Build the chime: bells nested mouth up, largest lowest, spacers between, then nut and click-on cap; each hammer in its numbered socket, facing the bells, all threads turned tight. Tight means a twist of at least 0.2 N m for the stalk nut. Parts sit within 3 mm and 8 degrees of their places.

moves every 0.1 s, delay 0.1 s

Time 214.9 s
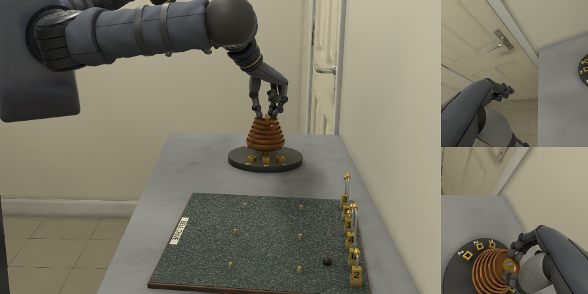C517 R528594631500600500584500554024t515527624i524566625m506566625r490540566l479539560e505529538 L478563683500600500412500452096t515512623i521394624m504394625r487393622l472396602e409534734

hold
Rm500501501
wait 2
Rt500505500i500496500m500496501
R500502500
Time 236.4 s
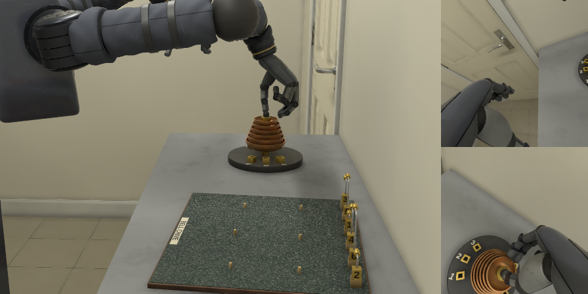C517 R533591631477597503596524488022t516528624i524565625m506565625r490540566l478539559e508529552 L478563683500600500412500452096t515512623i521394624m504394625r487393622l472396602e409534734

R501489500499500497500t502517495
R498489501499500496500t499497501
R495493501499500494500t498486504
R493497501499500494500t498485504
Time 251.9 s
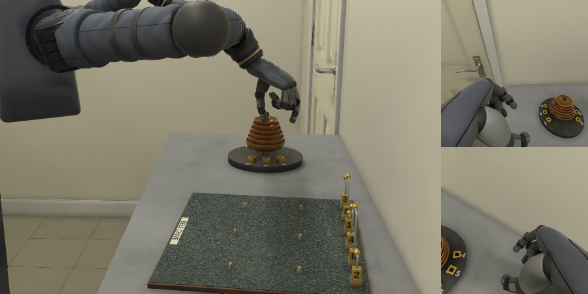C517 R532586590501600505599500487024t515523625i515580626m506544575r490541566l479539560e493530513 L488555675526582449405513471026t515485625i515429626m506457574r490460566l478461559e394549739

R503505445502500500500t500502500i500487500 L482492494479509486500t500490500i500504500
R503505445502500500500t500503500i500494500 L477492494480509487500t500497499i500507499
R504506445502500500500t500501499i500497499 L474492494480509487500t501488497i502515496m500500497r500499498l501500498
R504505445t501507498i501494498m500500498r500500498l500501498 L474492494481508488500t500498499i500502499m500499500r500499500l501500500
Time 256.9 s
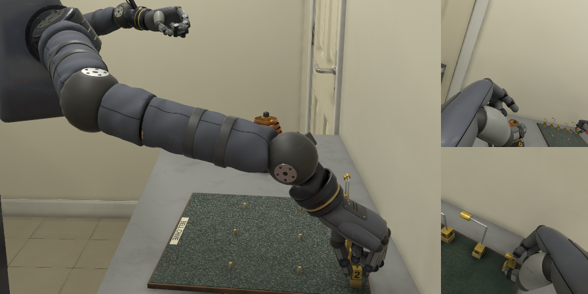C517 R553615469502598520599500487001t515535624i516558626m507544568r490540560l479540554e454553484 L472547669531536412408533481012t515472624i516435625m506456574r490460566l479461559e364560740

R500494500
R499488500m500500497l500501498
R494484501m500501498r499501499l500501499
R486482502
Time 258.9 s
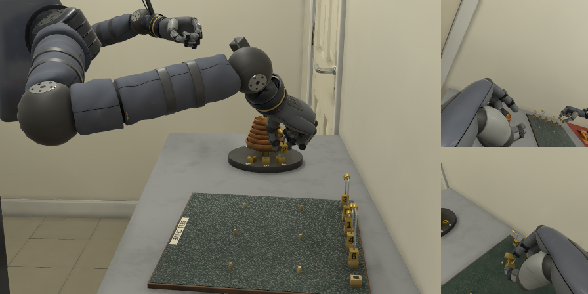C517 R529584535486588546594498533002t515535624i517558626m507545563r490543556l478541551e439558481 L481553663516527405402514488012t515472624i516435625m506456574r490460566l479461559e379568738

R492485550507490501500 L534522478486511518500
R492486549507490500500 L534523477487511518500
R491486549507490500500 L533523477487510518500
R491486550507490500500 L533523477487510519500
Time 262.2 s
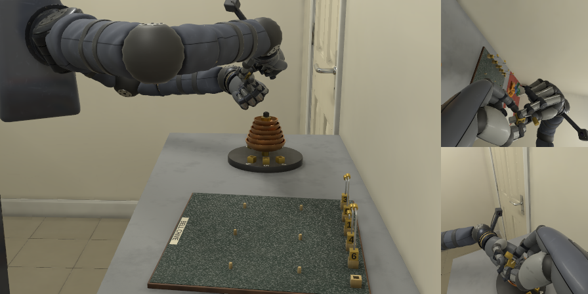C517 R516564606458569559567481571002t517534625i516558625m507545563r490543556l478541551e476537495 L515567609474454415431447550008t515469624i516437625m506456574r490460566l479461559e435585692

Lt499496500i500505500
Lt499501500
Rt500515495 Lt500501500i501505500
Lt501495499i501504499
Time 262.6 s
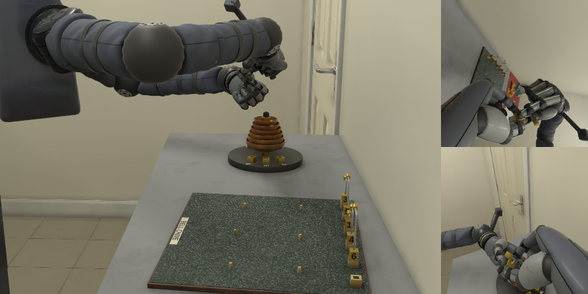C517 R516564606458569559567481571002t517534625i516558625m507545563r490543556l478541551e476537495 L515567609474454415431447550005t515468625i516441626m506456574r490460566l479461559e435585692

Lt501489497i501508497m500500497r500500497l500500498
Lt501484495i502513494
Lm500500497r500500497l501500497
Li502514495m500500497r500500497
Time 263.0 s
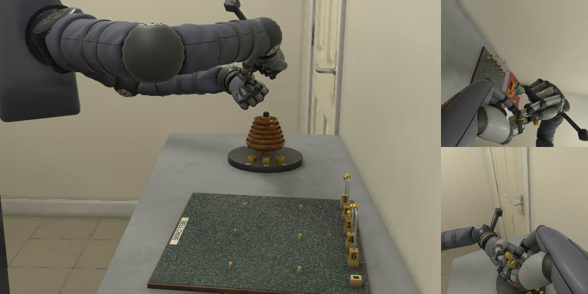C517 R516564606458569559567481571002t516534624i516558625m507545563r490543556l478541551e476537495 L515567609474454415431447550002t515466624i516442625m506456572r490460564l478460558e435585692

Lm500500497r500500497l501499498
Lm500500497r500500497l500500498
hold
Lm500500497r500499497l500500498
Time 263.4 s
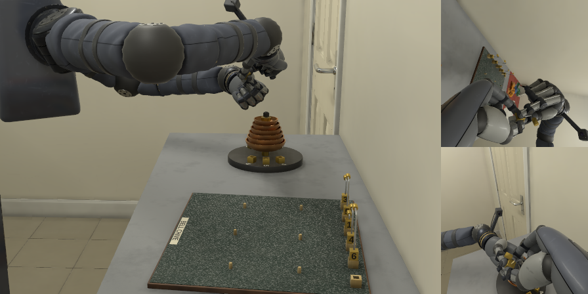C517 R516564606458569559567481571002t516534624i516558625m507545563r490543556l478541551e476537495 L515567609474454415431447550002t515466624i516442625m506456568r490460560l479460555e435585692

Rt500507498i501493498
Rt501500500i500499500 Lm500500497r500499498l500499498
Rt500498500i500501500
Rt500497500i500502500 Lm500500497r500499498l500499498
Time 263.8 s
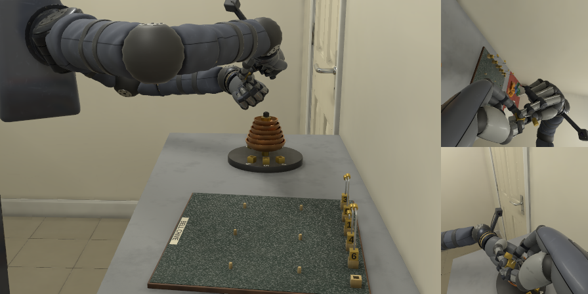C517 R516564606458569559567481571004t516533625i516559626m507545563r490543556l478541551e476537495 L515567609474454415431447550002t515466624i516442625m506456565r490459558l478459552e435585692

Rt500497500i500504500
Rt500496500i499505500m500500502r500499502l500499502
Rt499498500m500499505r500496504l500499504
Rm500499503r500499505l500499503 Lm500499500r499499500
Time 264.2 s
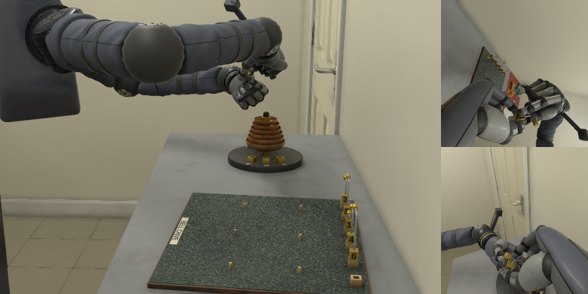C517 R516564606458569559567481571010t516529625i515563626m507545564r490542557l478541552e476537495 L515567609474454415431447550002t515466624i516442625m507456563r490458556l478459551e435585692

Rm500499506r500499503l501499505
Rr500501504
Rm499500505l501499504
Rr500500503l500500502
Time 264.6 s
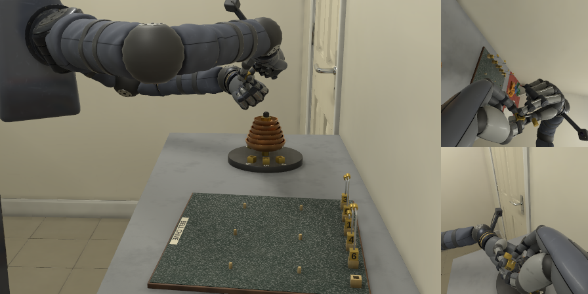C517 R516564606458569559567481571011t515528625i515565626m507543571r490541563l479539558e476537495 L515567609474454415431447550002t515466624i516442625m507455563r490457556l478459551e435585692

R502496497m500500502l500500501
R506490491m500500502r500500502
R509484487499501501500r500499501
R511481485497503503500r500499501 L500500500
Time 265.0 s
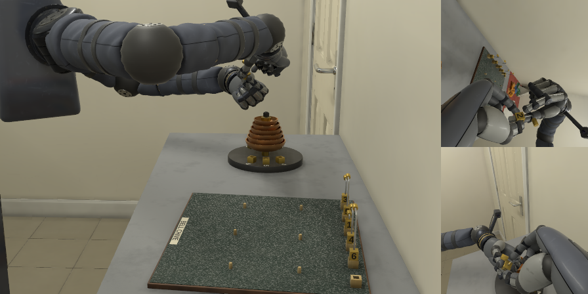C517 R518562604457569559568481571011t515528625i515565626m506543574r490541565l478539559e475537494 L515567609474454415431447550002t515466624i516442625m507455563r490457556l478459551e435585692

R510484487494506508500
R507489493491511514500
R505493498489514517500 L500499501502499497500
R504494499488514518500e507486507 L499497502505496493500
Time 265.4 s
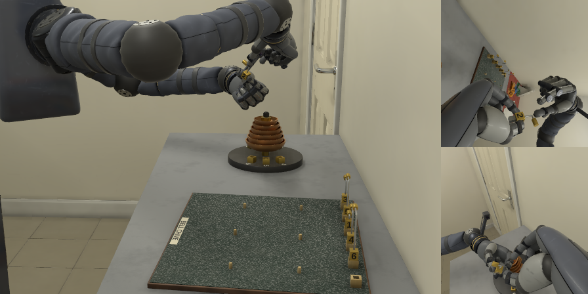C517 R521556599454568557577499564011t515528625i515565626m506543574r490540566l478539559e475536494 L515567609474454415431447550002t515466624i516442625m507455563r490457556l478459551e435585692

R503494499488514519500 L499494502509493488500
R504493498488515519500 L499492503512490484500
R504495498487515519500 L499490503515489481500
R503495499487515519500 L498491502516488480500
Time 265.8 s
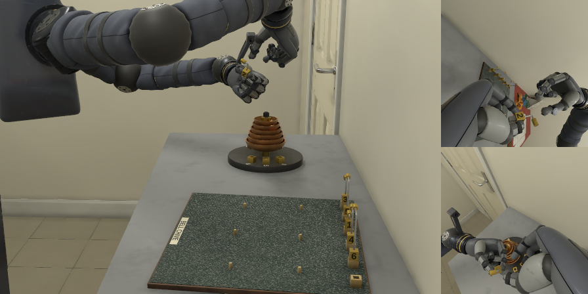C517 R523553598448565555585531543011t515528625i515565626m506543574r490540566l478539559e478531497 L515565609477472407417456534002t514466624i516442625m507455563r490457556l478459551e434582697

R502497501488515519500 L498490502516488480500
R501498502488514519500 L498491502515488480500e498472525
R499499503488513518500 L498491502515489481500
R499500503489513516500 L498492501514489482500
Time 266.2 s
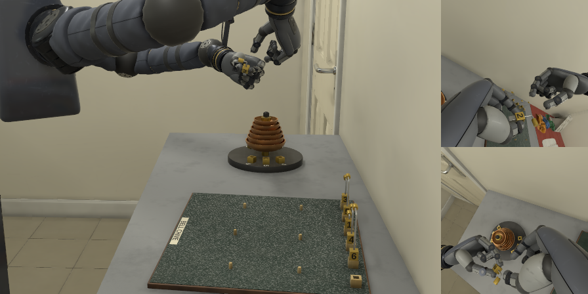C517 R523552599442560555578560517011t515528625i515565626m506543574r490540566l478539559e483524503 L515563610490500400403478510002t514466624i516442625m507455563r490457556l478459551e433574707

R499500503490512515500e507483514 L497492501512490484500e504445519
R499500502492509512500 L496494500509494487500e501467511
R499500501494506509500 L497495500507496490500e498502502
R499501502495505507500 L499497500506495492500t503486495i502513495e496526496
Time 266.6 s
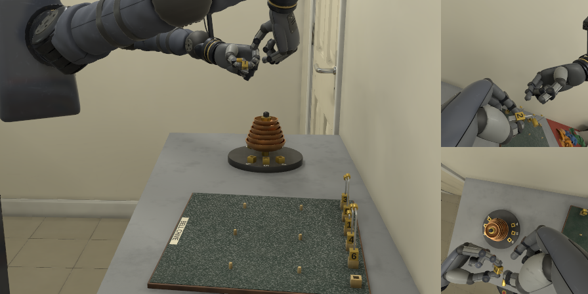C517 R523552600439556557566575497011t515528625i515565626m506543574r490540566l478539559e486517509 L514561610504517402400498496002t514466624i516442625m507455563r490457556l478459551e433555714

R499501502495505507500 L501497501506495493500
R499500502495506507500 L500496501506495492500
R499500502494508510500e507500509 L498495501509493488500
R499500503491511514500 L497494500512490484500
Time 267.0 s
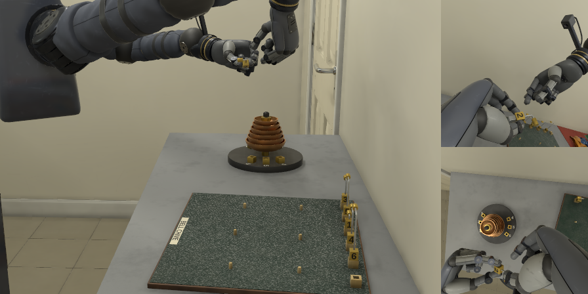C517 R522552601438554558557581485011t515528625i515565626m506543574r490540566l478539559e488514512 L514559610514526404401511489002t515466624i516442625m507455563r490457556l478459551e432565713

R499501503491511514500 L498494500511490485500
R499500502493508510500 L499495501508493488500
R499500501496504506500 L499497501505496493500
R499500500
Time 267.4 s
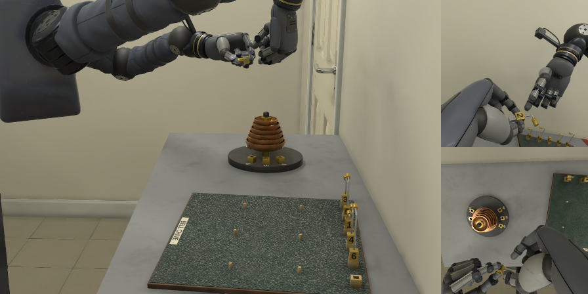C517 R522552602437550560539587469011t515528625i515565626m506543574r490540566l478539559e491513517 L514557611531535411407532481002t515466624i516442625m507455563r490457556l478459551e430576708

hold
hold
R495503504502501500500
R491507508503503500500
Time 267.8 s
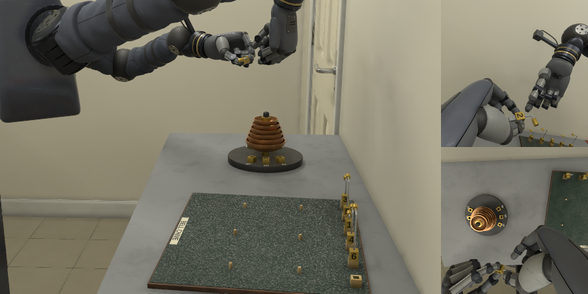C517 R522552602437549560538587468011t515528625i515565626m506543574r490540566l478539559e491513518 L514557611532536412408533480002t515466624i516442625m507455563r490457556l478459551e430577708

R488509511503503501500
R488509511502503501500
R490508510
R493506508501501500500
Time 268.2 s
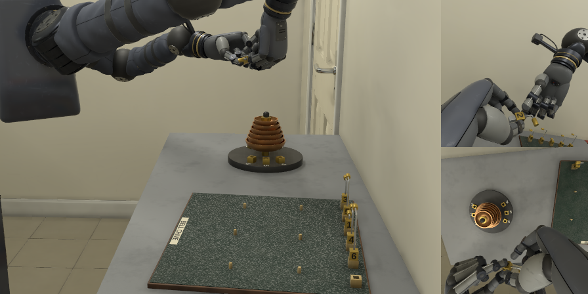C517 R517556606439546565535589470011t515528625i515565626m506543574r490540566l478539559e491515516 L514557611532536412408533480002t515466624i516442625m507455563r490457556l478459551e430577708

hold
R498501501
hold
hold
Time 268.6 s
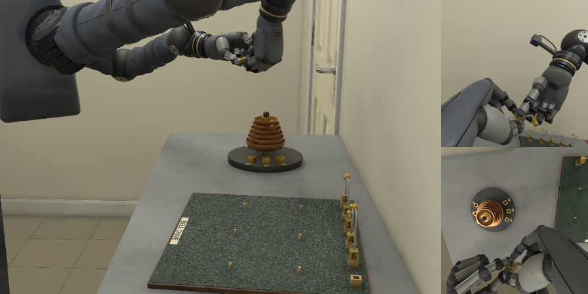C517 R515557608440546565535589470011t515528625i515565626m506543574r490540566l478539559e491515516 L514557611532536412408533480002t515466624i516442625m507455563r490457556l478459551e430577708

Rt500505500i501494500
Rt500506500i501493500
Rt500506500i501493500
Rt500506500i501493500
Rt501504498i501494498
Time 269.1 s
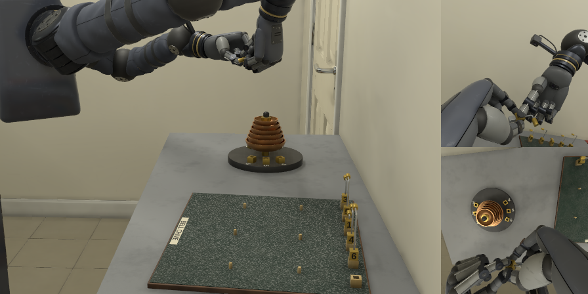C517 R516557608440546565535589470004t515533625i516560626m506543574r490540566l478539559e491515516 L514557611532536412408533480002t515466624i516442625m507455563r490457556l478459551e430577708

Rt501509496i502489495m500500498r500501498l501500498
Rt501515494i502485493m500500497r500500497
Rm500500497r500500497l501500497
Ri502486495m500500497r500500497
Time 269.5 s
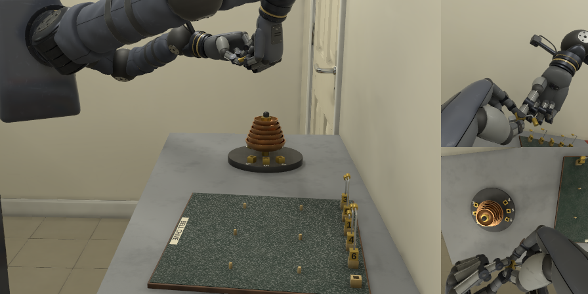C517 R515557608440546565535589470002t515534624i516558625m506543573r490540564l479539558e491515516 L514557611532535412408533480002t515466624i516442625m507455563r490457556l478459551e430577708

Rm500500497r500500497l501500498
Rm500500497r500500497l500500498
hold
Rt502514496m500500497r500501497l500500498
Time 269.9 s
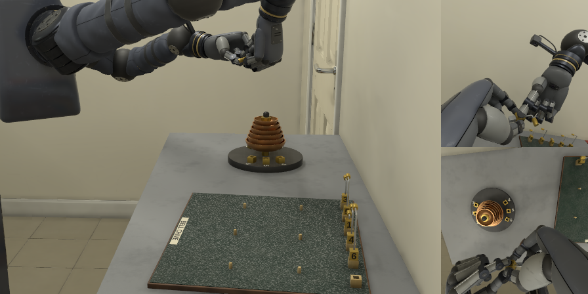C517 R515557608440546565535589470002t515534624i516558625m506544569r490540561l479539555e491515516 L514557611532536412408533480002t515466624i516442625m507455563r490457556l478459551e430577708

Lt501489497i502510497
Rm500500497r500501498l500501498 Lt500496499i500503499
Lt500501500i500499500
Rm500500497r499501498 Lt500502500i499498500
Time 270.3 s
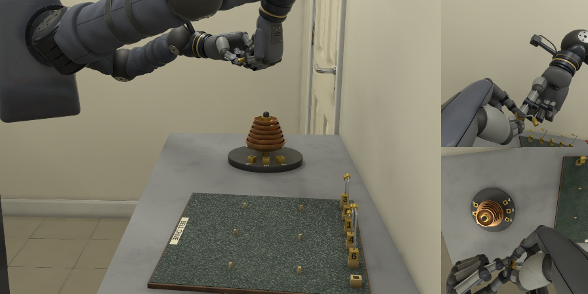C517 R516557608440546565535589470002t515534624i516558626m506544565r490541558l479540552e491515516 L514557611532535412408533480003t515466624i516441625m507455563r490457556l478459551e430577708

Lt500503500i499497500
Rm500501498r500501499l500501499 Lt500504500i499497500
Li500497500
Li500497500m500499503r500502504l501502503
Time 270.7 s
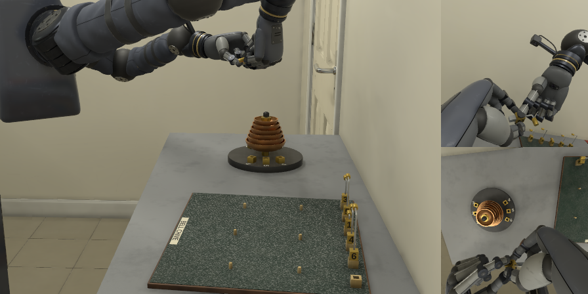C517 R516557608440546565535589470002t515534624i516558626m506544563r490542556l478541551e491515516 L514557611532536412408533480009t515470624i515437626m507455563r490457556l478459551e430577708

Lm500501507r500501504l501502505
Lm500502508r500501507l500501504
Lt500501500r500501505l500500502
Lm500500502r500501505l500500502
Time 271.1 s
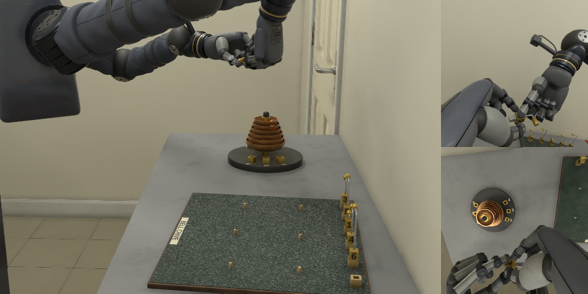C517 R516557608440546565535589470002t515534624i516558626m506545563r490542556l478541551e491515516 L514557611532536412408533480011t515471624i515435626m507456570r490459562l478461555e430577708

L499499501m500500502r500500502
L496496509r500500502l501500502
L493491521m500500502
L488486534l501500502
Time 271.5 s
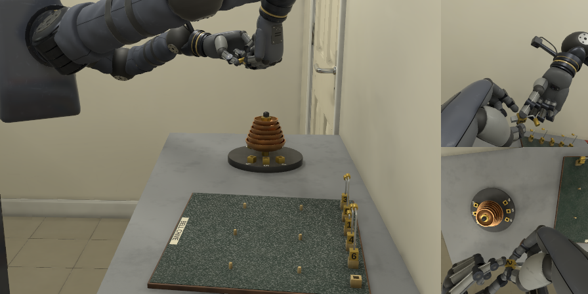C517 R516557608440546565535589470002t515534624i516558626m506545563r490542556l478541551e491515516 L513556613532536412408533480011t515472624i515435626m507457573r490460566l478461558e429576709

R500500502499499500500 L484483544e474473539
R501504506496496497500 L477483550m499500501
R502510512493492494500 L471486552
R503516519490488491500 L464491551
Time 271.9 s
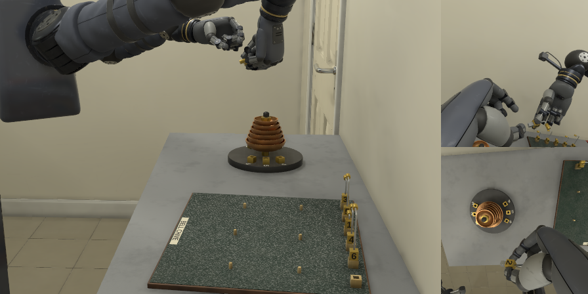C517 R516559609438550561539587469002t515534624i516558626m506545563r490542556l478541551e492514518 L505550632532536412408533480011t515472624i515435626m506457574r490460567l479461559e418567724

R505520524487485489500e515482542 L459496549
R505522527485484488500 L457498547
R504521526486484488500 L458499544500501500500e435456523
R503517519489488491500 L468499533e449458514
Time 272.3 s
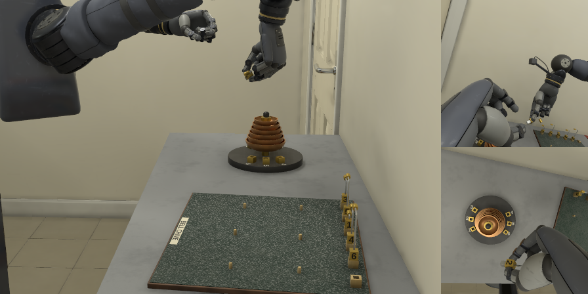C517 R518568618437569536559572464002t515534624i516558626m506545563r490542556l478541551e497508534 L488548653532536412408533480011t515472624i515435626m506457574r490460567l479461559e393556739

R502511512493492493500 L480499520
R502509508495493495500 L488499513e479481504
R503509508495494495500 L489499512e480504500
R502508510495494495500 L487500514e478518500
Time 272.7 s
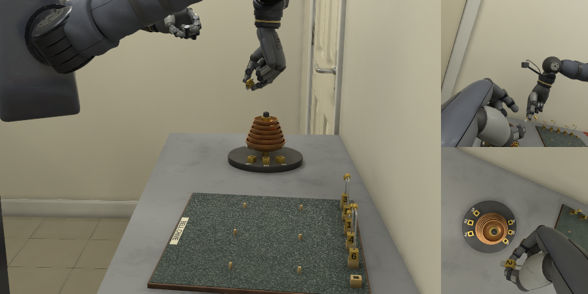C517 R519574623440578520570563466002t515534624i516558626m506545563r490542556l478541551e500505547 L479547662532536412408533480011t515472624i515435626m506457574r490460567l479461559e376543742

R502511516492491493500 L484501516e478520498
R502518522488487491500 L483499517e474517498
R503523525486484488500e503503549 L487499513
R503525526485483487500e503511549
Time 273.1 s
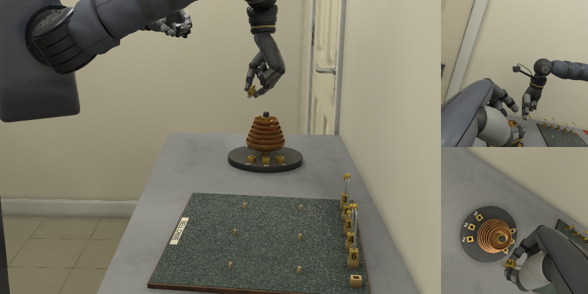C517 R520580630448586499582549470002t515534624i516558626m506545563r490542556l478541551e501504560 L472547668532536412408533480011t515472624i515435626m506457574r490460567l479461559e366550742

R504525527485484487500
R504525526486484488500
R503525527485484488500e495521549
R504525530485484487500e495531548
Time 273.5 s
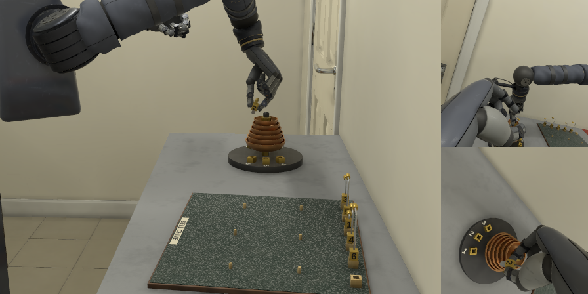C517 R522591640468590470595528484002t515534624i516558626m506545563r490542556l478541551e500509582 L472547669531536412408533480011t515472624i515435626m506457574r490460567l479461559e363551741

R508524536484487486500e491541552
R513523541483491486500e483551558
R511522529486495488500e484548544 L500500500
R507521505490499491500e493535519
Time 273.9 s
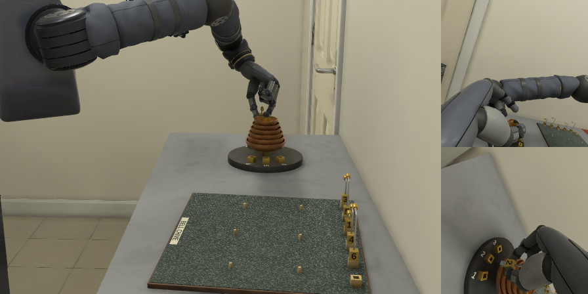C517 R527601654492583445600507496002t515534624i516558626m506545563r490542556l478541551e495526604 L472547669531536412408533481011t515472624i515435626m506457574r490460567l479461559e363551741

R505518486495501495500e505522495
R503516480e511516485
R501511485e509509487
R500505494e504503494
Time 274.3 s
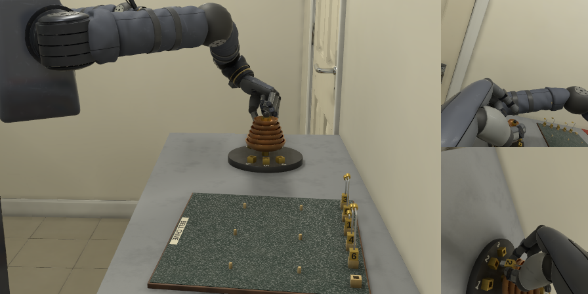C517 R529608650497580440600500496002t515534624i516558626m506545563r490542556l478541551e495538606 L472547669531536412408533481011t515472624i515435626m506457574r490460567l479461559e363551741

Re501500498
hold
hold
R500501499500500499500
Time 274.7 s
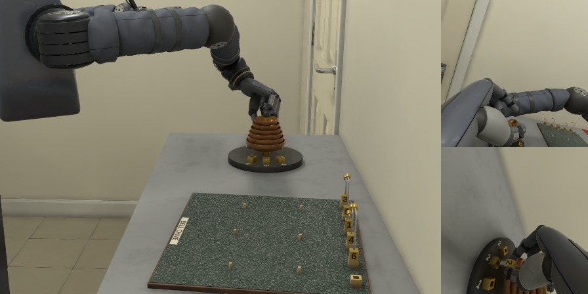C517 R529609649497580440600500496002t515534624i516558626m506545563r490542556l478541551e497539605 L472547669531535412408533480011t515472624i515435626m506457574r490460567l479461559e363551741

R499503500501500498500
R498505501
R499506500
R500505500
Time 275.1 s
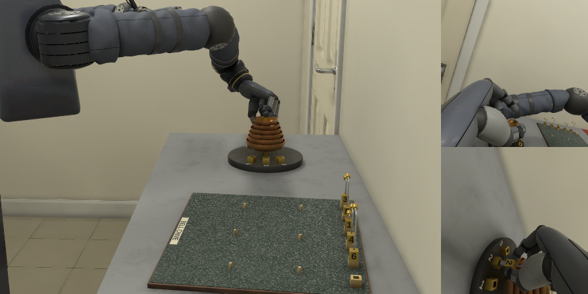C517 R528611649499580441600499496002t515534624i516558626m506545563r490542556l478541551e497539605 L472547669531536412408533481011t515472624i515435626m506457574r490460567l479461559e363551741

hold
hold
hold
R500498500
R500495500
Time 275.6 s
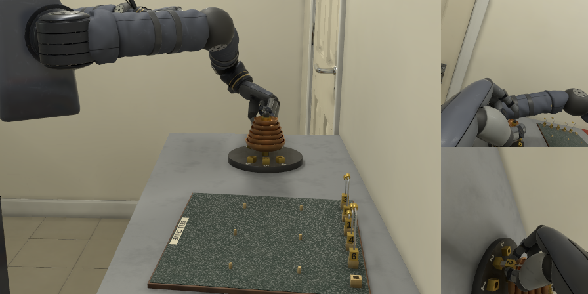C517 R528611649499580441600498496002t514534624i516558626m506545563r490542556l478541551e496540605 L472547669531536412408533481011t515472624i515435626m506457574r490460567l479461559e363551741

R500495499
hold
hold
hold
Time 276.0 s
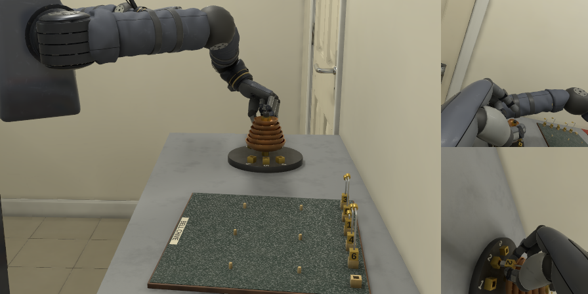C517 R528610649499580441600499496002t515534624i516558626m506545563r490542556l478541551e497539604 L472547669531536412408533481011t515472624i515435626m506457574r490460567l479461559e363551741

R500502501500500499500
R500503501
R500505501
R500505500
hold
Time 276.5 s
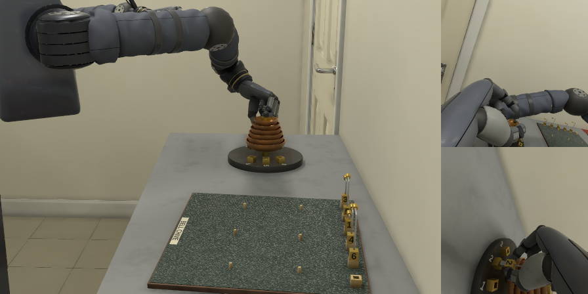C517 R529611650499580441600498496002t515534624i516558626m506545563r490542556l478541551e496540605 L472547669531536412408533481011t515472624i515435626m506457574r490460567l479461559e363551741

hold
hold
R500499500
R500495500
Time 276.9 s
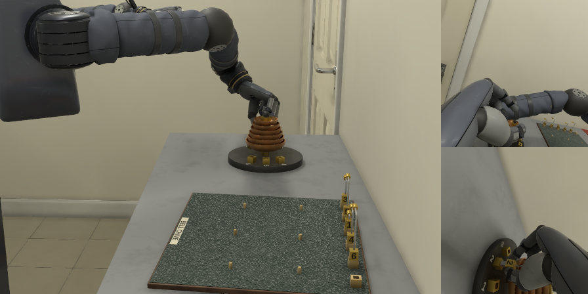C517 R529611650500580441600497496002t514534624i516558626m506545563r490542556l478541551e496540605 L472547669531536412408533481011t515472624i515435626m506457574r490460567l479461559e363551741

hold
hold
hold
R500501499499501499500
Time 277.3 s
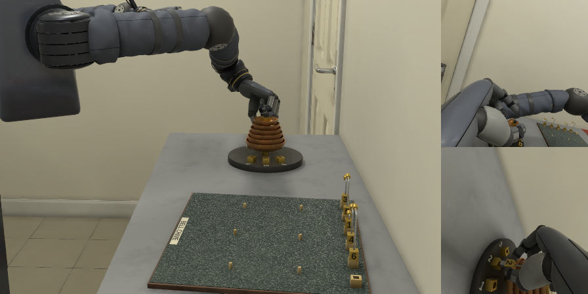C517 R529610650499580441600498496002t515534624i516558626m506545563r490542556l478541551e496540605 L472547669531536412408533481011t515472624i515435626m506457574r490460567l479461559e363551741

R500502498
R499504498499501500500
R500504499
R500503500
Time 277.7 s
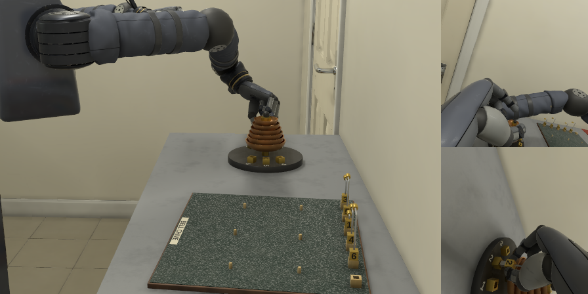C517 R528611649499580440600497495002t515534624i516558626m506545563r490542556l478541551e496540605 L472547669531536412408533481011t515472624i515435626m506457574r490460567l479461559e363551741

hold
hold
hold
R500502499
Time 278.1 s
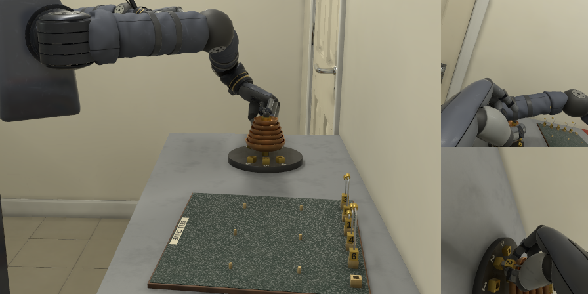C517 R529612649499580440600497495002t515534624i516558626m506545563r490542556l478541551e496541606 L472547669531536412408533481011t515472624i515435626m506457574r490460567l479461559e363551741

R500504499
R500505500
R500505500
hold
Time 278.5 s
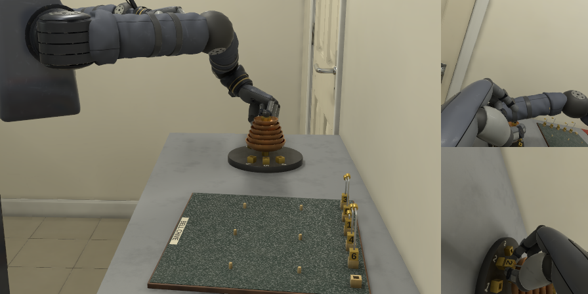C517 R529613649499580440600497494002t515534624i516558626m506545563r490542556l478541551e496542606 L472547669531536412408533481011t515472624i515435626m506457574r490460567l479461559e363551741

hold
hold
Rt501507498i501493498
Rt499500500i500499500
Rt500498500i500501500
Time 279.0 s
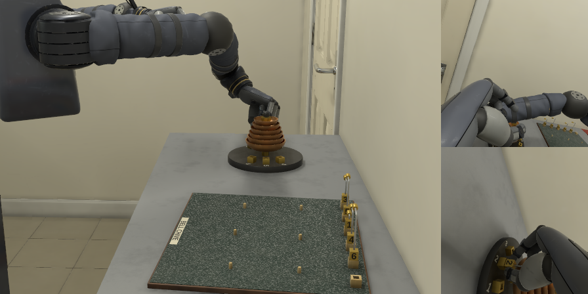C517 R529614649499580440600497495003t515534624i516558626m506545563r490542556l478541551e496542606 L472547669531536412408533481011t515472624i515435626m506457574r490460567l479461559e363551741

Rt500497500i500502500
Rt501497500i500504500
Rt500497500
Rt500499500i499503500m500500502r500499502l500499501
